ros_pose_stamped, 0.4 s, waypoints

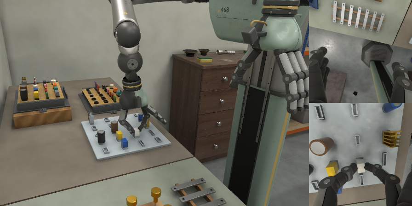R 478 -78 33, -9 0 -100, -98 15 9, 11, tips 0 -14 145, 23 101 131, 0 14 146, -23 100 132. L 399 313 272, 0 1 -100, 0 -100 -1, 126, tips 0 76 145, 23 -74 147, 0 -74 147, -23 -74 147. Base. Camera 860 598 433, -52 -77 -37, -84 55 3
right_pose: {position: {x: 0.4778, y: -0.0777, z: 0.0325}, orientation: {x: 0.650, y: -0.759, z: -0.029, w: 0.032}}
right_gripper: {position: 0.0108}
right_thumb: {thumb_x: 0.0000, thumb_y: -0.0143, thumb_z: 0.1448}
right_index: {index_x: 0.0230, index_y: 0.1006, index_z: 0.1309}
right_middle: {middle_x: 0.0000, middle_y: 0.0142, middle_z: 0.1460}
right_ring: {ring_x: -0.0230, ring_y: 0.1000, ring_z: 0.1315}
left_pose: {position: {x: 0.3992, y: 0.3132, z: 0.2724}, orientation: {x: -1.000, y: 0.000, z: 0.002, w: 0.004}}
left_gripper: {position: 0.1261}
left_thumb: {thumb_x: 0.0000, thumb_y: 0.0757, thumb_z: 0.1449}
left_index: {index_x: 0.0230, index_y: -0.0741, index_z: 0.1465}
left_middle: {middle_x: 0.0000, middle_y: -0.0741, middle_z: 0.1465}
left_ring: {ring_x: -0.0230, ring_y: -0.0741, ring_z: 0.1465}
base: {forward: 0.0000, left: 0.0000, turn_left: 0.000}

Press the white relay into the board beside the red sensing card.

right_pose: {position: {x: 0.4769, y: -0.0828, z: 0.0537}, orientation: {x: 0.650, y: -0.759, z: -0.030, w: 0.032}}
right_gripper: {position: 0.0000}
right_thumb: {thumb_x: 0.0000, thumb_y: 0.0188, thumb_z: 0.1241}
right_index: {index_x: 0.0230, index_y: 0.0897, index_z: 0.1391}
right_middle: {middle_x: 0.0000, middle_y: -0.0323, middle_z: 0.1117}
right_ring: {ring_x: -0.0230, ring_y: 0.0907, ring_z: 0.1393}
left_pose: {position: {x: 0.3992, y: 0.3133, z: 0.2724}, orientation: {x: -1.000, y: 0.000, z: 0.002, w: 0.004}}
base: {forward: 0.0001, left: -0.0001, turn_left: 0.000}
